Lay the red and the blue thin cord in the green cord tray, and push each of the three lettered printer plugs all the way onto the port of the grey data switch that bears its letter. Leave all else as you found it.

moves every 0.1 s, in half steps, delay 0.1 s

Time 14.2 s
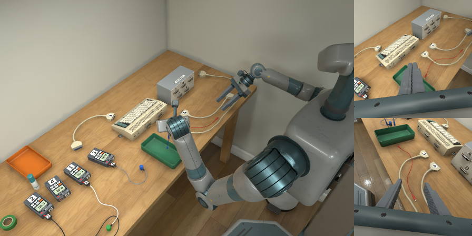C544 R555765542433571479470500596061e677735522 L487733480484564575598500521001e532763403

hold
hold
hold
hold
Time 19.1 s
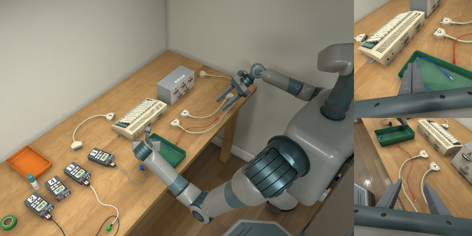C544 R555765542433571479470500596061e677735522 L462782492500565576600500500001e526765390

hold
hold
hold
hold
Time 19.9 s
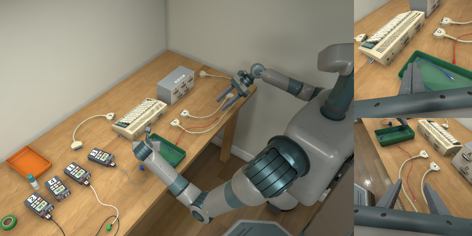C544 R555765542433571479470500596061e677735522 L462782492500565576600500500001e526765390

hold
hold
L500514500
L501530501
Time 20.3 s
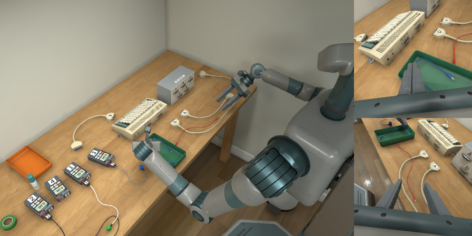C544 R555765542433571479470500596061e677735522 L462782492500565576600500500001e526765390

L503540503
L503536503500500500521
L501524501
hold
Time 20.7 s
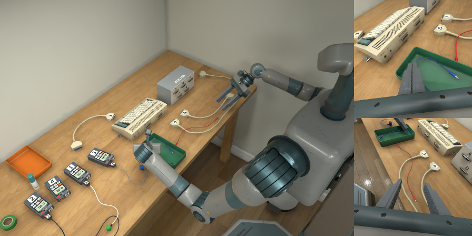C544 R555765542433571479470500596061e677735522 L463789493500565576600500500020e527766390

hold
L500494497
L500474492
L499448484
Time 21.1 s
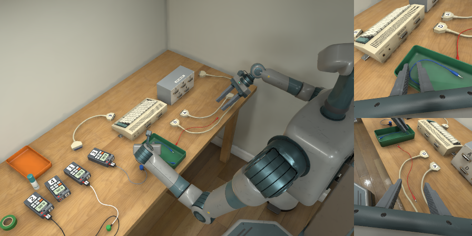C544 R555765542433571479470500596061e677735522 L463789493500565576600500500022e527766390

L499418470e479496490
R499498496500500500495 L501398455503500500505e473494484
R485506490 L498396429e474498467
R465514481500502500493 L496406404504500499503
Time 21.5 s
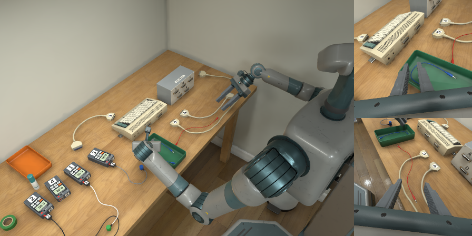C544 R555765542433571479470500596056e676735522 L462776488499564577600500501027e524765387

R440528472500504500500 L495420385506500500500
R420538463500508500493e431542478 L493430375507500499505
R407546459501508501500 L495438371507502499500
R403550455501508501493 L493440370507502499503
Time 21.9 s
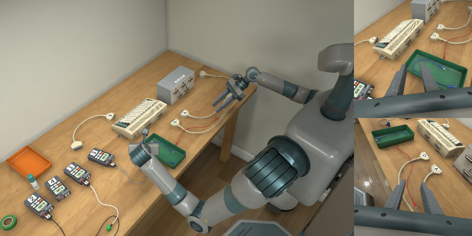C544 R545771537432571480473501596042e666741519 L461762469499562579600500501035e522767376

R404548456501508501500 L495442374507502499500
R411544461500508500497 L495444383506502500500
R430534468500506500500 L496454404506502500500
R449524477500506500500 L497466428
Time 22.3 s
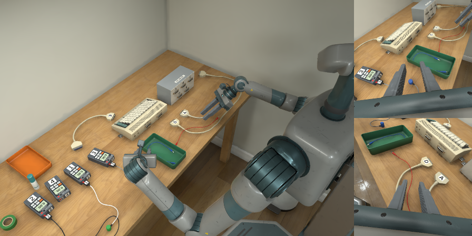C544 R529779531431570483477501597032e653747514 L460753449499559581600500501038e520766364

R472514485 L501480458
L500488480501500499503
R499500499
R501498501501500501500 L503498497500500500500
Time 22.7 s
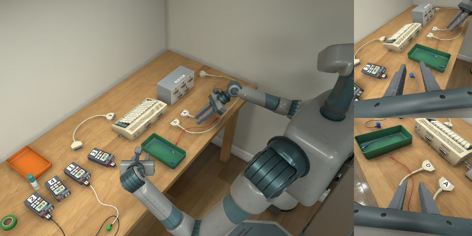C544 R524782528431571485479501598032e650748513 L460750442500558582600500500041e519766361

L501498499
hold
L501498499
hold
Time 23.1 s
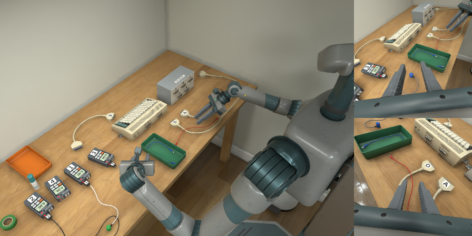C544 R524782528431570485479500598032e650748513 L460750442500558582600500500041e519766361

hold
hold
hold
R503498500 L503498500
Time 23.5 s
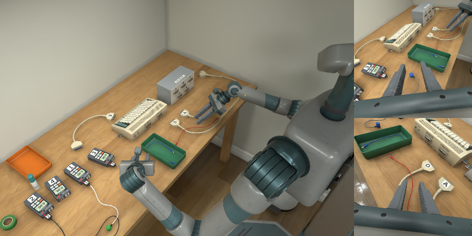C544 R524782529430570485479500598032e650748513 L460750442500558582600500500041e519766361

hold
hold
R493518498500500500493
R482536495500500500489
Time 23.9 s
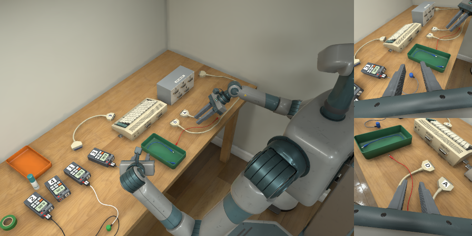C544 R524782529430570485479500598032e650748513 L460750442500558582600500500041e519766361

R475550494
R475552494
R480546497
R489538497
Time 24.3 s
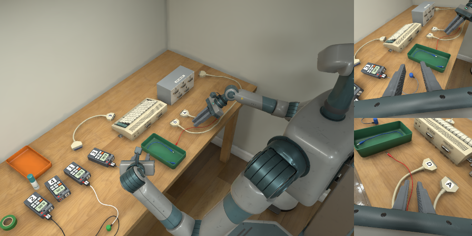C544 R520790528431570485479500598021e646750510 L460750442500558582600500500041e519766361

R494524497
hold
hold
R501504499500500500479
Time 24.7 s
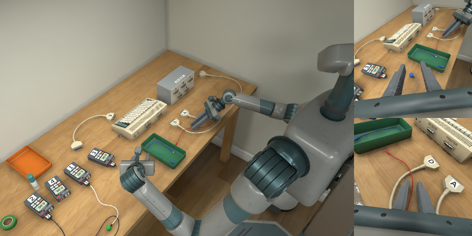C544 R518794528430570485479500598021e645751509 L460749442500558582600500500041e519766361

hold
hold
hold
hold
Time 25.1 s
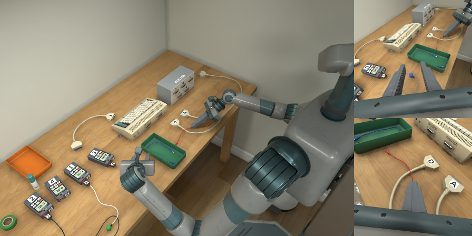C544 R518794528430570485479500598000e645751509 L460750442500558582600500500041e519766361

hold
R497482494
R493456490
R487420484500502500500e486490511
R489396483500504500500e481486515
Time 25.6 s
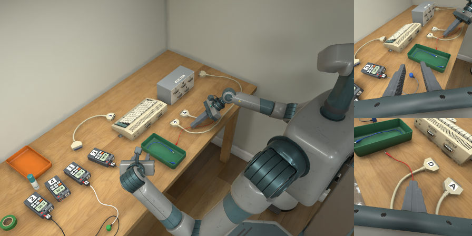C544 R517788527430570485479500598000e645750510 L460750442500558582600500500041e519766361

R489380480500508500500
R488370476500508500500
R481368469500510500500
R474370459500510500500
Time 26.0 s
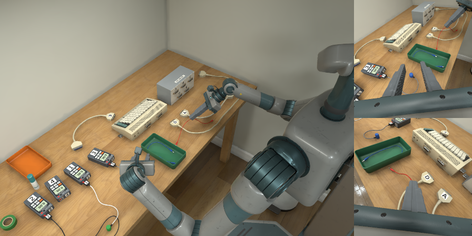C544 R515767523430570488484500599000e641747514 L460750442500558582600500500041e519766361

R464382440500510500500
R456392426500508500500
R449406413500508500500
R443414407500508500500e399486476
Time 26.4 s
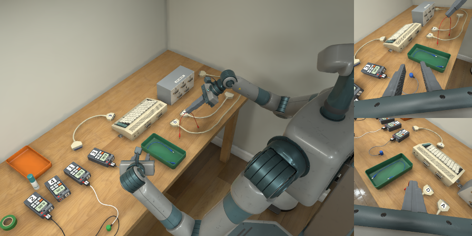C544 R507749512429570492489500599000e629743515 L460750442500558582600500500041e519766361

R441422404500508500500
R442428403500508500500
R443444407500508500500
R449462413
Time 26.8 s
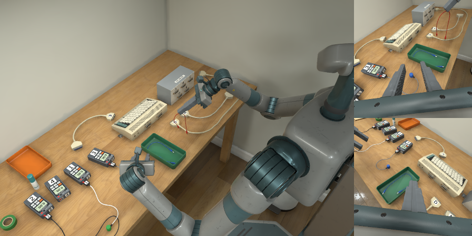C544 R497737496429571496494500600000e612741509 L460750442500558582600500500041e519766361

R452478419499504501500
R456490426499504501500
R461494434
R468496444
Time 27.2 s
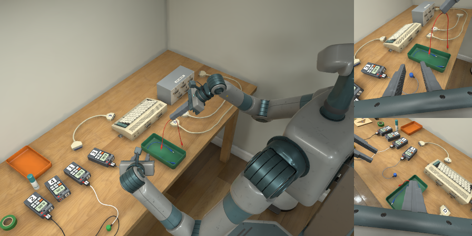C544 R489735483429570497497500600000e601740503 L460750442500558582600500500041e519766361

R474498453500502500500
R478498460
R486498472e478502477
hold
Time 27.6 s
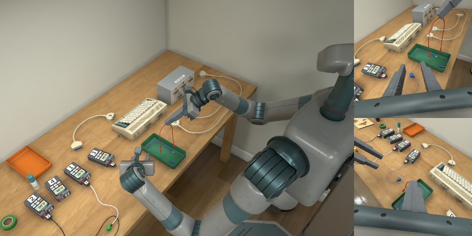C544 R484735476429571498497500600000e595740498 L460750442500558582600500500041e519766361

hold
hold
hold
hold
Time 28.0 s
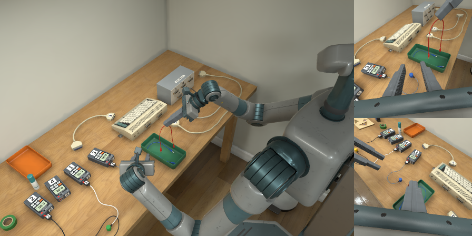C544 R484735476429571498498500600000e595740497 L460750442500558582600500500041e519766361

hold
hold
hold
hold
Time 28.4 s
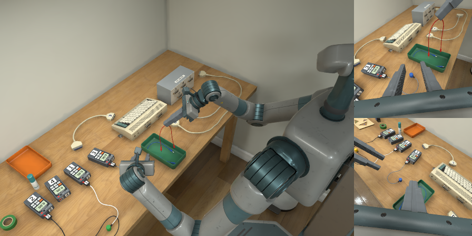C544 R484735476429571498497500600000e595740497 L460750442500558582600500500041e519766361

hold
hold
hold
hold
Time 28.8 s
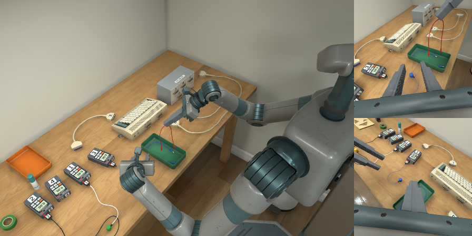C544 R484735476429571498497500600000e595740497 L460750442500558582600500500041e519766361

hold
hold
hold
R501522499
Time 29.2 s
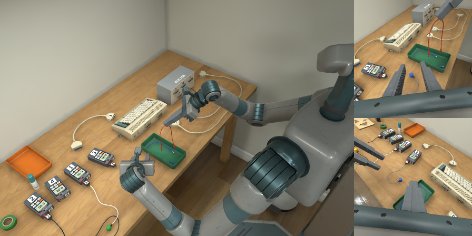C544 R484735476429571498497500600000e595740497 L460750442500558582600500500041e519766361

R500550500
R494586503500498500500
R486608511501494501500
R470616529501486501500
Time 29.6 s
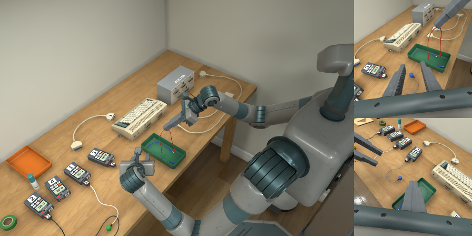C544 R483747476429571497496500600000e600745496 L460750442500558582600500500041e519766361

R457614547500480500500 L503498500
R445606561499476501500
R441604568499476501500e488480517
R442600567500480503500e476478507
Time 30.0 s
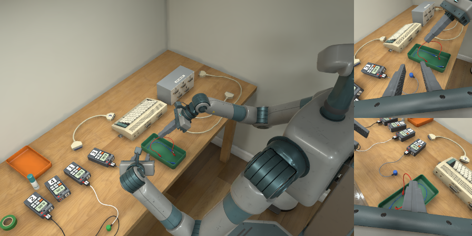C544 R474766485431571488484500599000e602744498 L460750442500558582600500500041e519766361

R447594563500486503500e467478498
R458576552501492501500e468482492
R470556538
R484532521
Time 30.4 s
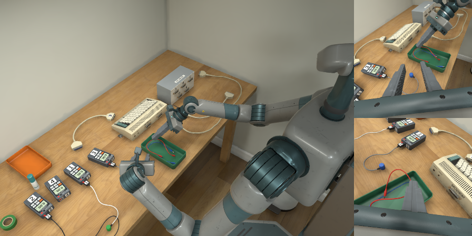C544 R466781494431571483477500597000e597741498 L460750442500558582600500500041e519766361

hold
hold
hold
hold
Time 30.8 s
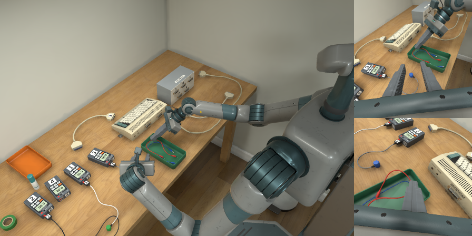C544 R465783495431571484477500597000e596741497 L460750442500558582600500500041e519766361

hold
hold
hold
hold
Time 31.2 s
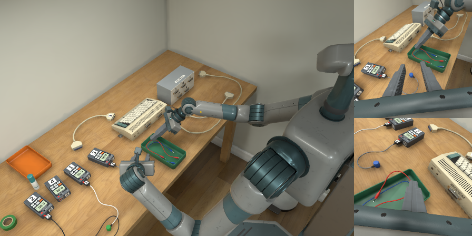C544 R465783495431571484477500597000e596741497 L460750442500558582600500500041e519766361

hold
hold
hold
hold
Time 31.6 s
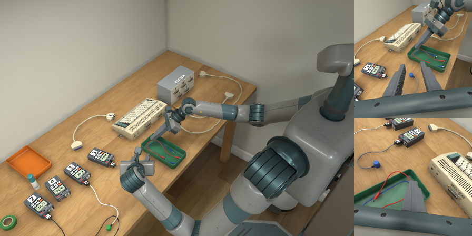C544 R465783495431571484477500597000e596741497 L460750442500558582600500500041e519766361

hold
hold
hold
hold
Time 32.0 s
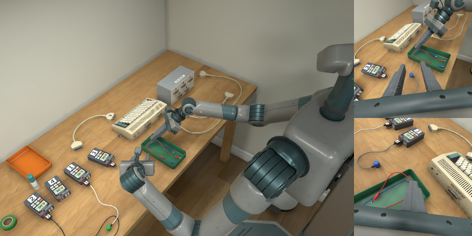C544 R465783495431571484477500597000e596741497 L460750442500558582600500500041e519766361

hold
hold
hold
hold
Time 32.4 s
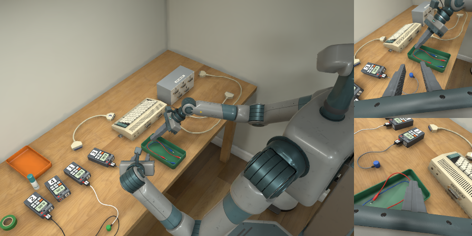C544 R465783495431571484477500597000e596741497 L460750442500558582600500500041e519766361

hold
hold
hold
hold
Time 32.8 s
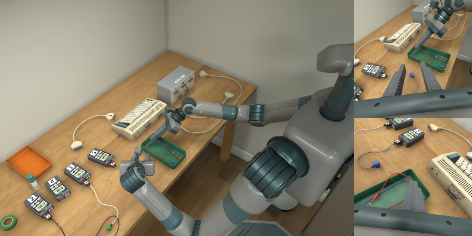C544 R465783495431571484477500597000e596741497 L460750442500558582600500500041e519766361

hold
hold
hold
hold
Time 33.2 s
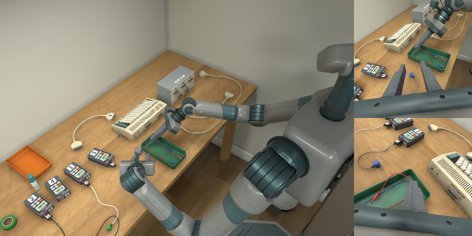C544 R465783495431571484477500597000e596741497 L460750442500558582600500500041e519766361

hold
hold
hold
hold
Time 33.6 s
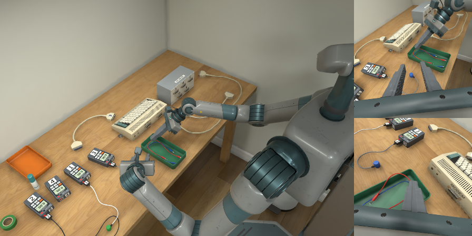C544 R465783495431571484477500597000e596741497 L460750442500558582600500500041e519766361

hold
hold
hold
hold
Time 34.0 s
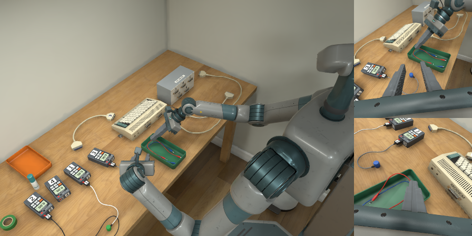C544 R465783495431571484477500597000e596741497 L460750442500558582600500500041e519766361

hold
hold
hold
hold
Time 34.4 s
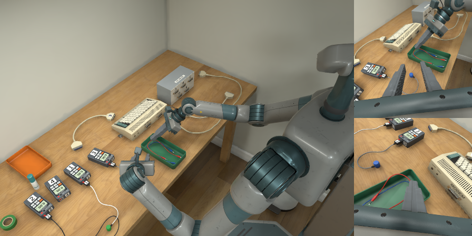C544 R465783495431571484477500597000e596741497 L460750442500558582600500500041e519766361

hold
hold
hold
hold
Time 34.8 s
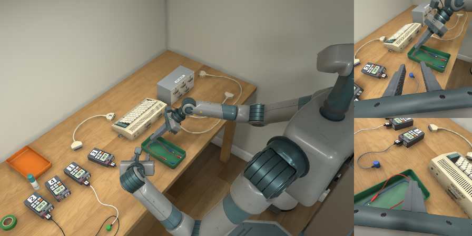C544 R465783495431571484477500597000e596741497 L460750442500558582600500500041e519766361

hold
hold
hold
hold
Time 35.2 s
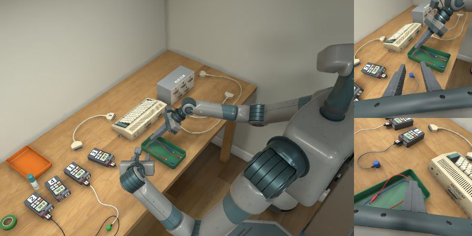C544 R465783495431571484477500597000e596741497 L460750442500558582600500500041e519766361

hold
hold
hold
hold
hold
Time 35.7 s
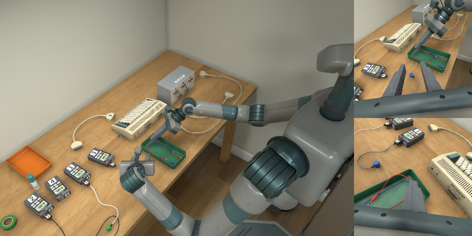C544 R465783495431571484477500597000e596741497 L460750442500558582600500500041e519766361

hold
hold
hold
hold
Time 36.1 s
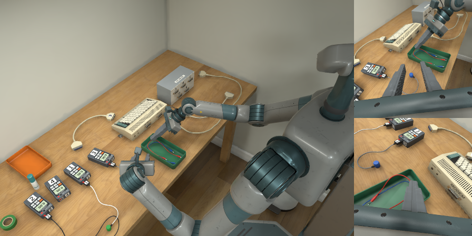C544 R465783495431571484477500597000e596741497 L460750442500558582600500500041e519766361

hold
hold
hold
R505506511500508500500
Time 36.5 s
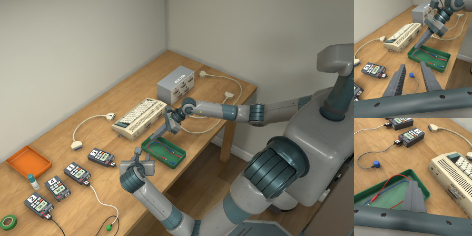C544 R465783495431571484477500597000e596741497 L460750442500558582600500500041e519766361

R510516521500514500500
R510530521500518500500
R508536514500514500518
R504530507500510500500
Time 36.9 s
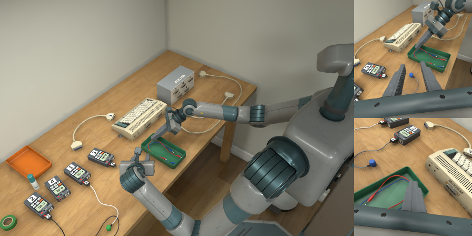C544 R466786498430571489484500599000e598743496 L460750442500558582600500500041e519766361

hold
hold
R503494500
R508476500
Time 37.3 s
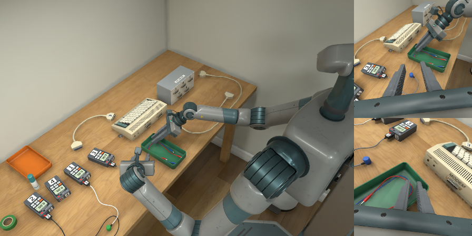C544 R466789499430571491487500599018e598744495 L460750442500558582600500500041e519766361

R513450502
R523420506500504500500
R531404515500508500500
R543422530500520500500
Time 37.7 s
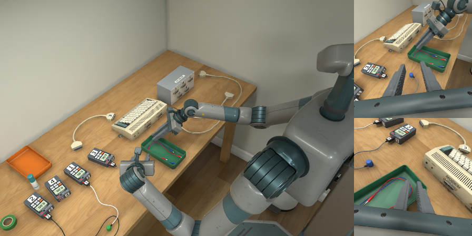C544 R468781499430571492489500599018e600743498 L460750442500558582600500500041e519766361

R550456546500532500504
R556490555500542500500
R554506559500546500514
R554514559500548500500
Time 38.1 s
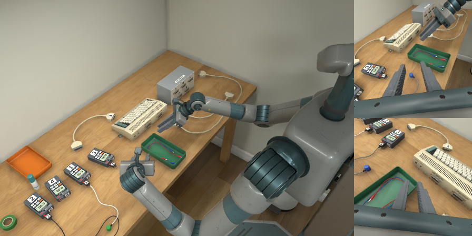C544 R476774507430571505507500600035e607747499 L460750442500558582600500500041e519766361

R553516560500548500513
R554514559500546500500e535496530
R554516559500546500514e537444595
R556516560500546500500e530398640
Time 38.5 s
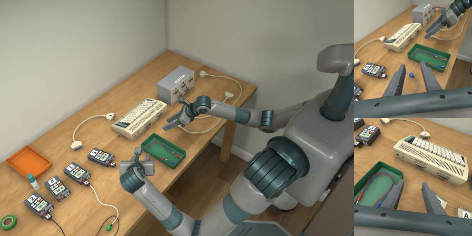C544 R484776516434571523534500594062e613747502 L460750442500558582600500500041e519766361

R560520562500546500512e515376639 L504498501
R560520559499546499500e500380612
R557518556499542499500e492398580
R547512546499534499500e489428549
